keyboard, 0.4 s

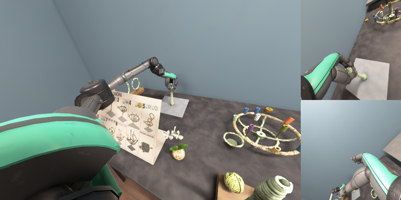R 432 -14 0, -58 -4 81, 81 5 58, 96, tips 15 -12 123, 21 106 124, 4 106 125, -13 107 122, -28 104 102. L 83 369 617, 0 100 0, -95 0 -30, 4, tips 25 -39 122, 24 -54 124, 4 -62 126, -10 -43 56, -22 -42 51. Base. Head 48 28. Camera 521, -9 57 81, 99 15 0

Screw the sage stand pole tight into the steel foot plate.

L> z33 thumb -7 24 2 index 1 -24 1 middle 1 -19 0 ring 1 2 6 little 0 1 5
